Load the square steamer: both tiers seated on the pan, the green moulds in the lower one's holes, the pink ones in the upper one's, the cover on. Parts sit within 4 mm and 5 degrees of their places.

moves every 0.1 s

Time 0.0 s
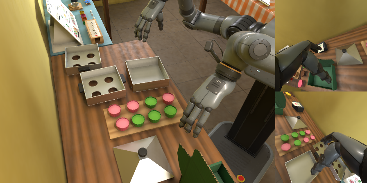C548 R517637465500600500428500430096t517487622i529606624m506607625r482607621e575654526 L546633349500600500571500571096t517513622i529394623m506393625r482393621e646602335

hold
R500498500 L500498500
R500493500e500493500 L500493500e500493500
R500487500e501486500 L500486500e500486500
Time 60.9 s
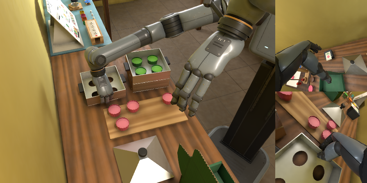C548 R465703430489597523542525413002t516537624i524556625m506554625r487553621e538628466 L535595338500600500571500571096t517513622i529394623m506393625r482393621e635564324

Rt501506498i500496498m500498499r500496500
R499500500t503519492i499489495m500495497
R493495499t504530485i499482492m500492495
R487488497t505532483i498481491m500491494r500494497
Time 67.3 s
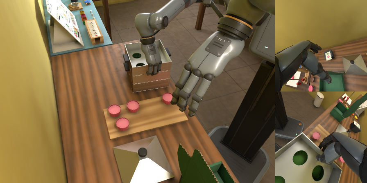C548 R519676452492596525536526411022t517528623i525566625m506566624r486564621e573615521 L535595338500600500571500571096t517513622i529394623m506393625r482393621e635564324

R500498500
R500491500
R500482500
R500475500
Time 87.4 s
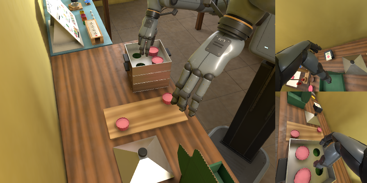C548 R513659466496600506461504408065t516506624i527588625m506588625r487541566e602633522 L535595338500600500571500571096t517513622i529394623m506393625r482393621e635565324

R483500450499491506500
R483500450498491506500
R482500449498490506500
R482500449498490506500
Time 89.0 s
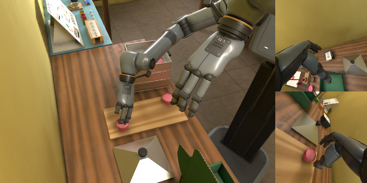C548 R486689393470595489508491401065t516506624i527588625m506588625r487541566e555643488 L535595338500600500571500571096t517513622i529394623m506393625r482393621e635565324

R500515497
R500505500
hold
hold
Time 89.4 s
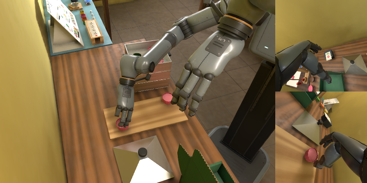C548 R486692393470595489508491401065t516506624i527588625m506588625r487541566e556644487 L535595338500600500571500571096t517513622i529394623m506393625r482393621e635565324

R500512500
R499523500
R499526500
R499522500
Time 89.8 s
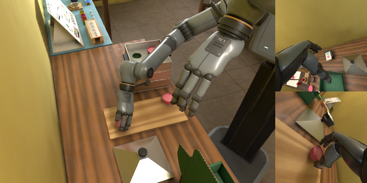C548 R486699393470595489508491401065t516506624i527588625m506588625r487541566e557646485 L535595338500600500571500571096t517513622i529394623m506393625r482393621e635565324

R501514500
hold
hold
hold
R500500500t500502500i500496500m500497500
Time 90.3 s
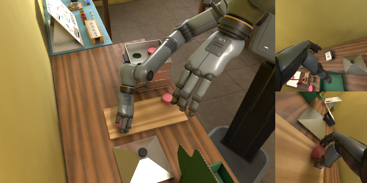C548 R486703393470595489508491401065t516506624i527588625m506588625r487541566e557647484 L535595338500600500571500571096t517513622i529394623m506393625r482393621e635565324

R500501500t500508500i499491500m500492500
Rt500507500i499493500m500492500
R500500500t501504500i500498500m500498500
Ri500498500m500499500
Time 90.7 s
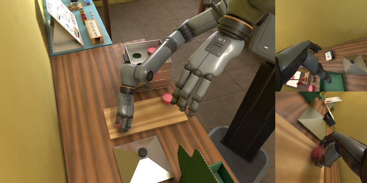C548 R486703393470595489508491401053t517512624i527581625m506581625r487541566e557647484 L535595338500600500571500571096t517513622i529394623m506393625r482393621e635565324

Ri500499500
Rt500505500i500496500m500496500r500500499
R500498500t500510499i500495500m500494499r500500497
R500487500t500513499i500494500m500493499
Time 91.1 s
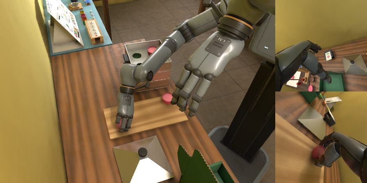C548 R486703393470595489508491401051t517513624i527580625m506580625r487541565e557647484 L535595338500600500571500571096t517513622i529394623m506393625r482393621e635565324

R500474501r500500497
R501462505500501500500t501514498i499492499m500492498r500500497
R503454510
R504452517500503500500m500492499r500500497
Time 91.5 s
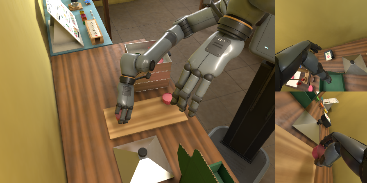C548 R486688395470595489507491401049t517513624i526579625m506579624r487541562e556643489 L535595338500600500571500571096t517513622i529394623m506393625r482393621e635565324

R505454524500504500500
R505456528500505499500m500493499r500500497
R505458531500505499500e510486523
R506462534500506500500
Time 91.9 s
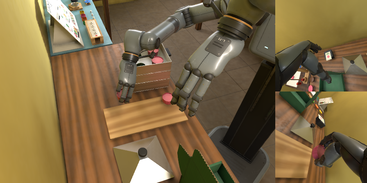C548 R488669406469595491500491400049t517513623i526579625m506579625r487541559e559636500 L535595338500600500571500571096t517513622i529394623m506393625r482393621e635564324

R507466538501507500500r500501498
R508473543501507499500
R508480547500508499500
R508488550500509499500
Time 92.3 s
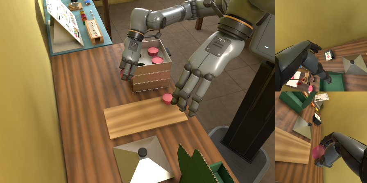C548 R492656425468595495489491401049t517513623i526579625m506579625r487542557e569632511 L535595338500600500571500571096t517513622i529394623m506393625r482393621e635564324

R508494552500509500500
R509498552501509500500
R509500552501509500500
R509500552500509500500
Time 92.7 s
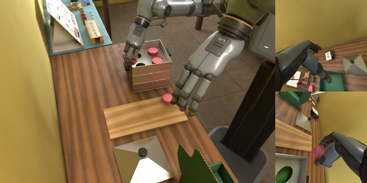C548 R495655447467595499476491403049t517513623i526579625m506579625r487542557e585633519 L535595338500600500571500571096t517513622i529394623m506393625r482393621e635564324

R508501553500509499500
R508501553501509499500
R508501552501509500500
R509503550500509500500
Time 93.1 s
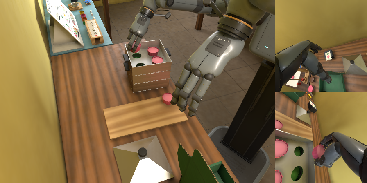C548 R499655470468595503464491407049t517513623i526579625m506579625r487542557e600634521 L535595338500600500571500571096t517513622i529394623m506393625r482393621e635564324

R508507545500508499500
R505514528501505499500
R502519513501503500500
R500513503
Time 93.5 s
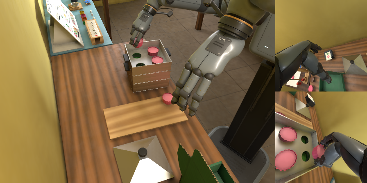C548 R501660483469595506456491411049t517513623i526579625m506579625r487542557e609635521 L535595338500600500571500571096t517513622i529394623m506393625r482393621e635564324

R500504500
hold
hold
R500512500500500499500
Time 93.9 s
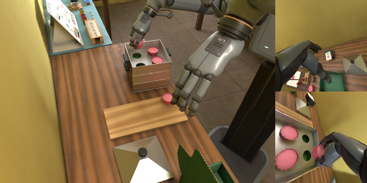C548 R501661483469595506456491411049t517513623i526579625m506579625r487542557e609636521 L535595338500600500571500571096t517513622i529394623m506393625r482393621e635564324

R500524500499500499500
R500529500
R500527499
R500521500
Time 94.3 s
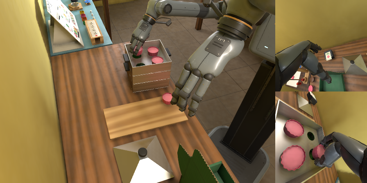C548 R501673483470595505456491411049t517513623i526579625m506579625r487542557e610639519 L535595338500600500571500571096t517513622i529394623m506393625r482393621e635564324

R500514500
R501507500
hold
hold
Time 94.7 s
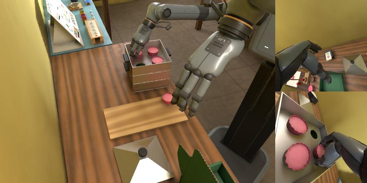C548 R501677483469595506456491411049t517513623i526579625m506579625r487542557e611640518 L535595338500600500571500571096t517513622i529394623m506393625r482393621e635564324

R501501500t501510499i500495499m500495499r500501500
Rt500504500i500498500m500498500
Rt500499500i500501500m500501500r500499500
Rt500499500i500501500m500501500r500499500
Rt501498500i500502500m500502500
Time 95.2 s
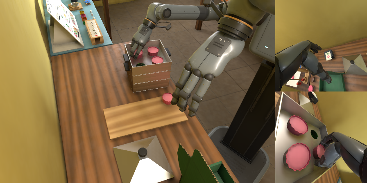C548 R501677483469595506456491411052t516512623i527580625m506581625r487541557e611640518 L535595338500600500571500571096t517513622i529394623m506393625r482393621e635564324

Rt501497500i500502500m500502500
Rt501494500i501506500m500505500r500500502
Rt501493500r500499505
Rr500500506
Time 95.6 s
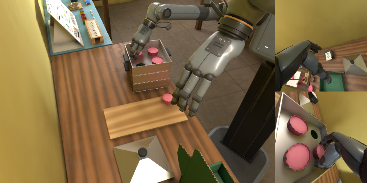C548 R501677483469595506456491411061t516508623i527586625m506586625r487541560e611640518 L535595338500600500571500571096t517513622i529394623m506393625r482393621e635564324

R500499501t501495500i500501500r500499506
R500488501t501495500i500501500m500502500r500500505
R499475499t500498500i500501500
R497464493499502500500t500501500r500500502
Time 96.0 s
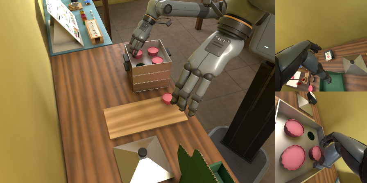C548 R501670483470595506455491411067t517503623i527587625m506588625r487541566e610638519 L535595338500600500571500571096t517513622i529394623m506393625r482393621e635564324

R492460484499504500500
R484472471499508499500t500502500r500500501
R477487459498512499500r500500501
R475496453497515499500
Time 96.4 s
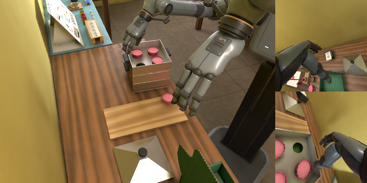C548 R494660469472596508443490419066t517505623i527587625m506588625r487540567e600638519 L535595338500600500571500571096t517513622i529394623m506393625r482393621e635564324

R477499453496516500500
R485500456496517500500
R494500459497517500500
R501499463497517500500
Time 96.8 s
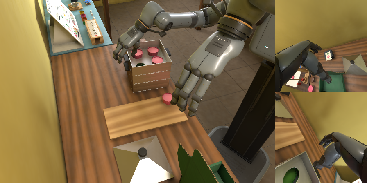C548 R488660451475596510424487436066t517505623i527587625m506588625r487540567e588644512 L535595338500600500571500571096t517513622i529394623m506393625r482393621e635564324

R506499467496518500500
R510500470496518500500
R513500472496518499500
R516500474496518499500
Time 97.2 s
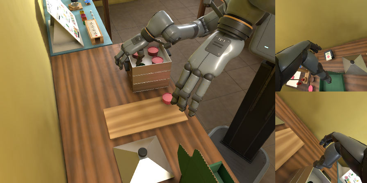C548 R493659438479597510409484461066t517505623i527587625m506588625r487540567e584651503 L535595338500600500571500571096t517513622i529394623m506393625r482393621e635564324

R519502476497517499500
R521505478497517499500
R524507481496518499500
R529513484496518499500
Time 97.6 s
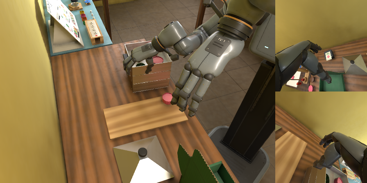C548 R503662429482598510402484487066t517505623i527587625m506588625r487540567e583657494 L535595338500600500571500571096t517513622i529394623m506393625r482393621e635564324

R534519488497517498500
R539525495497515498500
R541530502498513499500
R542532505498512499500e537501510
